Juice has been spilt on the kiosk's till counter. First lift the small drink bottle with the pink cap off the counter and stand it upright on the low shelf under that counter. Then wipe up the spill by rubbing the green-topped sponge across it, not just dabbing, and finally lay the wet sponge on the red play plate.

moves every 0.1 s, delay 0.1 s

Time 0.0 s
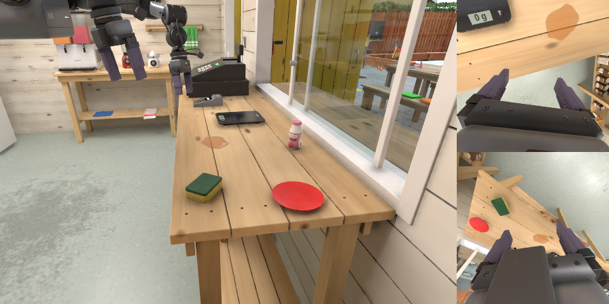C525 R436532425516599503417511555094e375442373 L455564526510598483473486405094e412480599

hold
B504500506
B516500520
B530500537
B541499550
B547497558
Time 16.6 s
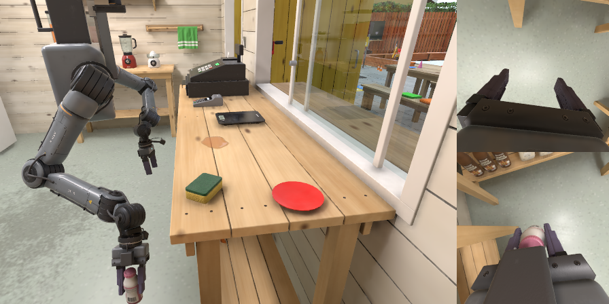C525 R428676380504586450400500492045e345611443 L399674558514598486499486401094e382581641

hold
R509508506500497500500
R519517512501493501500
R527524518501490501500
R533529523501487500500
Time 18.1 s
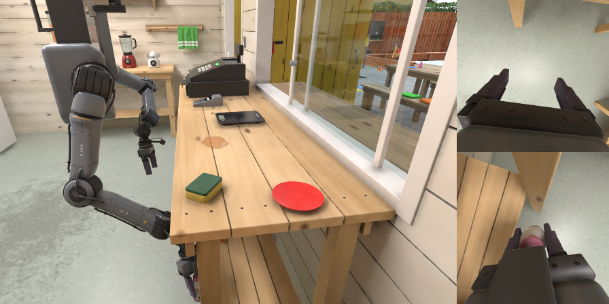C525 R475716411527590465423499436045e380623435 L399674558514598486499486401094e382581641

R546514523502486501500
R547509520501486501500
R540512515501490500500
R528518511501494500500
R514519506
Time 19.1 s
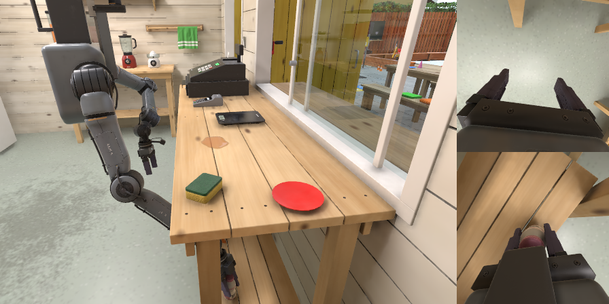C525 R502731422533591475441500419045e414623442 L399674558514598486499486401094e382581641

R500501500
R500503500
R501504500
R501505500
R500505500
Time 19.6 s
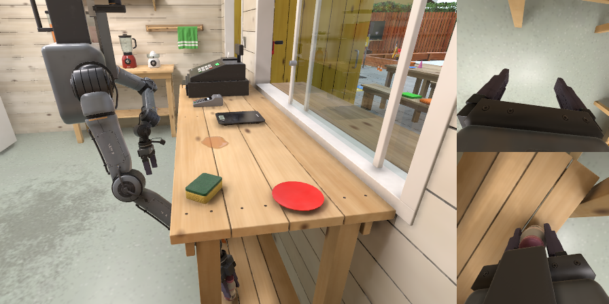C525 R502732422534591475441500419045e415623442 L399674558514598486499486401094e382581641

R498500500
hold
hold
hold
R501499500
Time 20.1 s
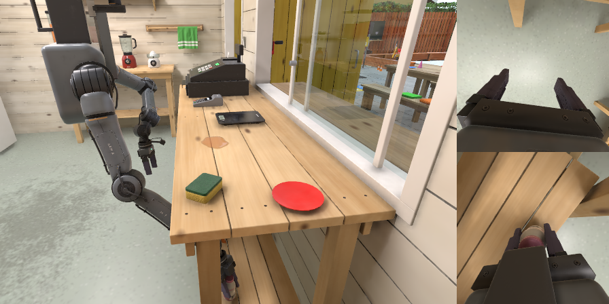C525 R501732422533591475441500419045e415623442 L399674558514598486499486401094e382581641

hold
R499500500500500500532
hold
hold
hold
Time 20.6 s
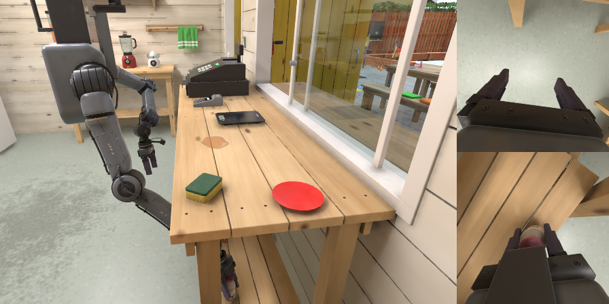C525 R501732422533591475441500419045e415623442 L399674558514598486499486401094e382581641

hold
R500500500
hold
hold
hold
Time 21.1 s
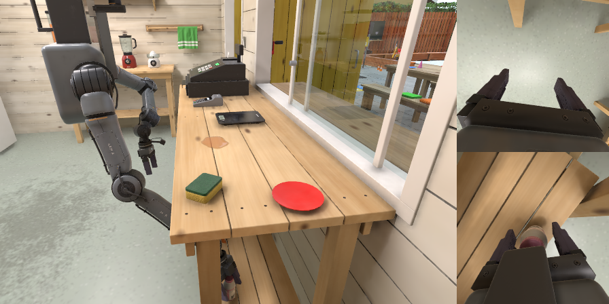C525 R501732422533591475441500419077e415623442 L399674558514598486499486401094e382581641

hold
hold
R497491502500500500505
R493481505
R486471507
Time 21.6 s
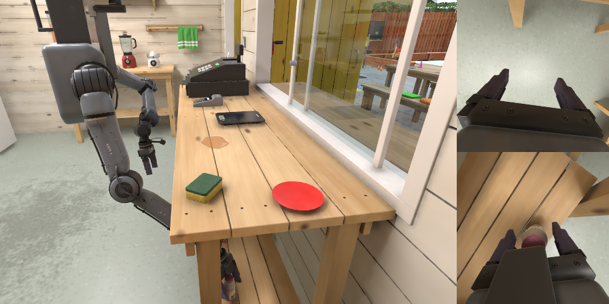C525 R501729423534591475441500419077e413624442 L399674558514598486499486401094e382581641

R481465507500501500500
R473469502500505500500
R465478495500509500500
R457488488499513500500
R452496482499517500500
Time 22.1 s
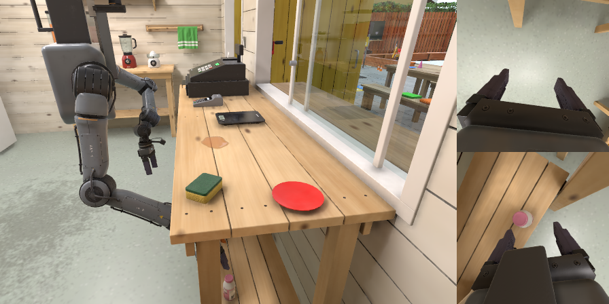C525 R489715424532591473436500423082e390625438 L399674558514598486499486401094e382581641

R451495478499518500500e464494497
R453491476498518500500
R457485474498518500500
R460480473499518500500
R464475472499518500500
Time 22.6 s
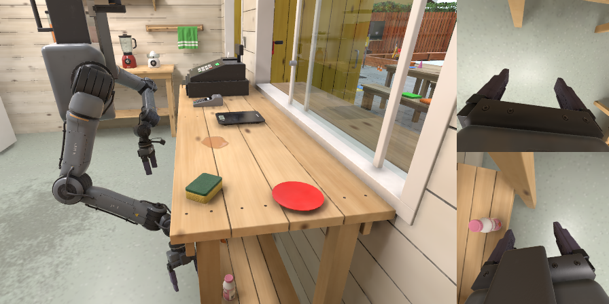C525 R461708411520590461412499452082e370621438 L399674558514598486499486401094e382581641

R466472470498518500500
R469470470498518500500
R471468470499518500500
R472467470499518500500
R472467471498517500500
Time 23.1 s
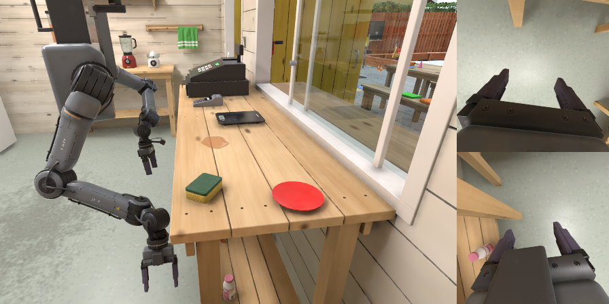C525 R444693397507589455402499481082e357616439 L399674558514598486499486401094e382581641

R472467471498517500500
R472468470499518500500
R473469471499518500500
R475470474498516500500
R479475479498513500500
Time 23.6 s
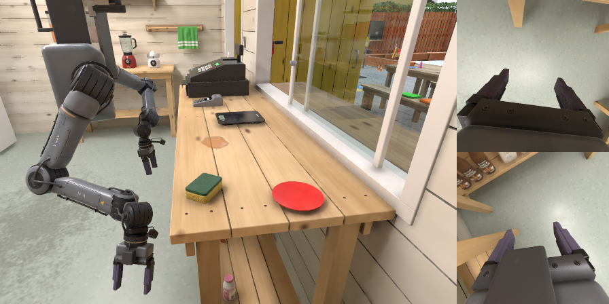C525 R428675381492588454401499515082e351613439 L399674558514598486499486401094e382581641

R484482484499510500500
R492491492
hold
hold
R500500499
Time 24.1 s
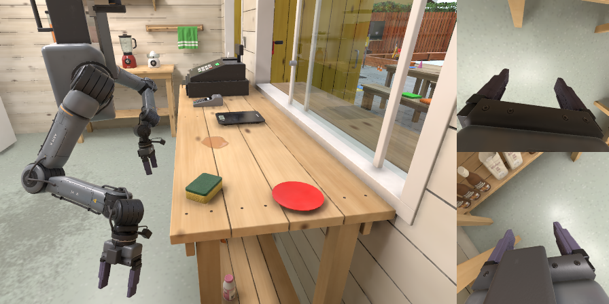C525 R421666374486588454405500530082e350611436 L399674558514598486499486401094e382581641

hold
R500500500
R500499501 L500498500
R500495501e499494501 L500495500e500495500
R500491500e500490501 L500491500e500490500
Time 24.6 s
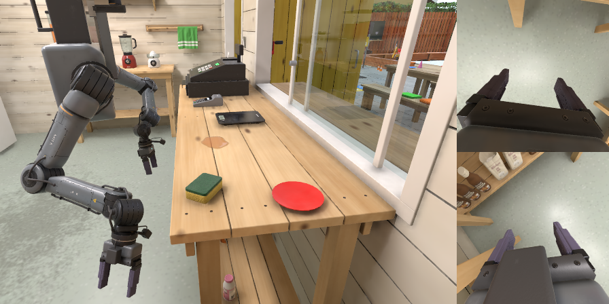C525 R421666374486587454404500529082e349611436 L399673558514598486499486401094e382581641

R500488499e500487501 L500488500e500487500
R501485500e500484501 L500485500e500484500
R500481500e500481500 L500481500e500481500
R500478500e500480499 L500478500e500479500
R500475500e499479498 L500475500e501478500
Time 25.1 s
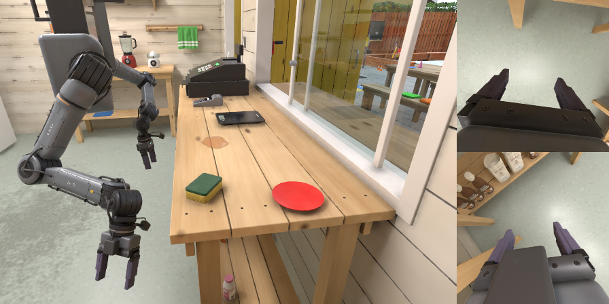C525 R421658374485587454404500530082e349603436 L399666558514598486499486401094e382573641

R500475500e499478498 L501475500e501478500
R500479500e500479500 L501479500e500479500
R500480500e500479500 L500480500e500479500
R499480500e500479500 L499479500e500479500
R500480500e500479500 L500479500e500479500
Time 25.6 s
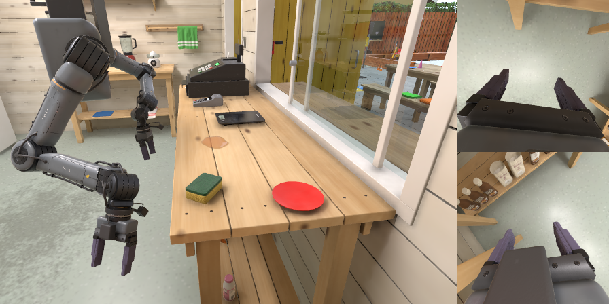C525 R421644374486587454404500529082e349591436 L399652558514598486499486401094e382561641

R500480500e500479500 L500480500e500479500
R500479500e500479500 L500479500e500479500
R500478500e500479500 L500478500e500479500
R500478500e500479500 L500478500e500479500
R500480500e500480500 L500480500e500480500
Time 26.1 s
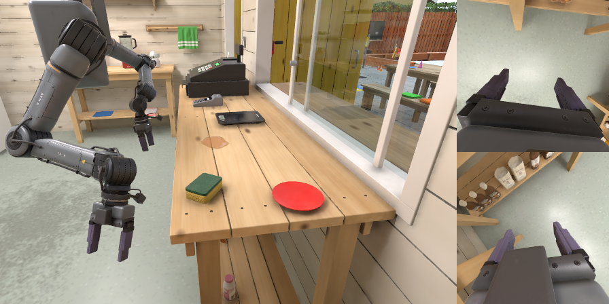C525 R421632374486587454404500529082e349579436 L399640558514598486499486401094e382549641

R500481500e500480500 L500481500e500481500
R500481500e500480500 L500482500e500481500
R500479500e500480500 L500480500e500480500
R500480500e500480500 L500479500e500480500
R500481500e500480500 L500480500e500480500
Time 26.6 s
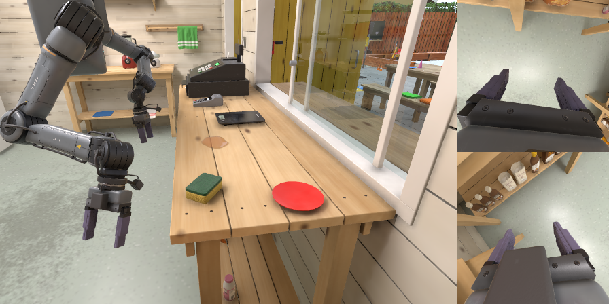C525 R421621374486587454404500529082e349568436 L399628558514598486499486401094e382538641

R500480500e500480500 L500480500e500480500
R500480500e500480500 L500480500e500480500
R500481500e500480501 L500481500e500480500
R500481500e500480501 L500481500e500480500
R500480500e500480500 L500480500e500480500
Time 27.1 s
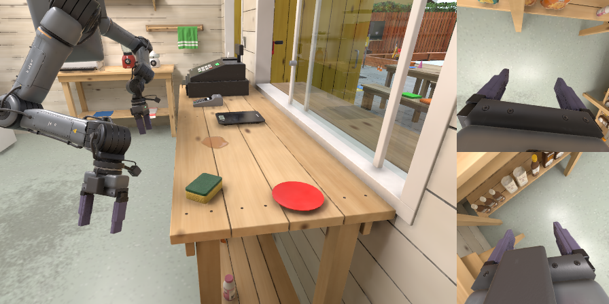C525 R421610374486587454404500529082e349557436 L399617558514598486499486401094e382527641

R500479500e500480499 L500479500e500480500
R500479500e500480499 L500480500e500480500
R500480500e500480500 L500481500e500480500
R500480500e500480500 L500480500e500480500
R500481500e500480501 L500480500e500481500
